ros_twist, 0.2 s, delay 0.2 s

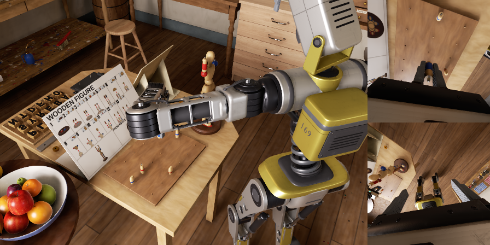R 392 -94 546, 0 0 -100, 0 -100 0, 110. L 290 441 132, 0 0 -100, -74 -68 0, 18. Base. Camera -551 577 983, 70 -20 -68, -27 -96 0

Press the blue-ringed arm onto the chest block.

right_twist: {linear: {x: 0.000, y: 0.000, z: 0.000}, angular: {x: 0.00, y: 0.00, z: 0.00}}
right_gripper: {position: 0.110}
left_twist: {linear: {x: -0.002, y: 0.001, z: 0.239}, angular: {x: 0.00, y: 0.00, z: 0.00}}
left_gripper: {position: 0.000}
cmd_vel: {linear: {x: 0.000, y: 0.000}, angular: {z: 0.00}}
